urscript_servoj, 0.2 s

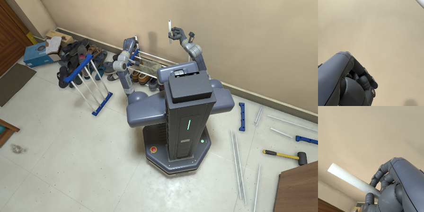R joints 16 54 -26 115 26 -69 102, 550 -48 737, 46 89 -1, 89 -46 0, 3, tips 17 33 106, 19 56 109, 6 45 62, -10 43 56, -22 42 51. L joints 18 45 -1 113 50 -70 -16, 559 172 680, 74 -40 -54, -48 26 -84, 0, tips 21 -44 81, 17 -48 124, 7 -43 74, -10 -40 66, -23 -39 60. Torso joints 19. Base. Camera -452 132 1586, 48 -3 -88, -16 -99 -5
servoj([0.2832, 0.9374, -0.4472, 2.0137, 0.4603, -1.2018, 1.7830]) # right
rq_move(248) # right
set_thumb([0.017, 0.033, 0.106]) # right
set_index([0.019, 0.056, 0.109]) # right
set_middle([0.006, 0.045, 0.062]) # right
set_ring([-0.010, 0.043, 0.056]) # right
set_little([-0.022, 0.042, 0.051]) # right
servoj([0.3194, 0.7824, -0.0178, 1.9742, 0.8691, -1.2263, -0.2819]) # left
rq_move(255) # left
set_thumb([0.021, -0.044, 0.081]) # left
set_index([0.017, -0.048, 0.124]) # left
set_middle([0.007, -0.043, 0.074]) # left
set_ring([-0.010, -0.040, 0.066]) # left
set_little([-0.023, -0.039, 0.060]) # left
set_torso([0.019])
set_base([0.000, 0.000, 0.0000])

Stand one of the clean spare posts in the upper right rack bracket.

servoj([0.2824, 0.9366, -0.4484, 2.0098, 0.4598, -1.1997, 1.7819]) # right
rq_move(255) # right
set_thumb([0.019, 0.050, 0.097]) # right
set_index([0.023, 0.034, 0.093]) # right
set_ring([-0.010, 0.043, 0.055]) # right
servoj([0.3191, 0.7807, -0.0181, 1.9708, 0.8684, -1.2239, -0.2840]) # left
set_index([0.018, -0.047, 0.124]) # left
set_ring([-0.010, -0.040, 0.067]) # left
set_little([-0.022, -0.039, 0.060]) # left
set_base([-0.038, -0.031, -0.0073])
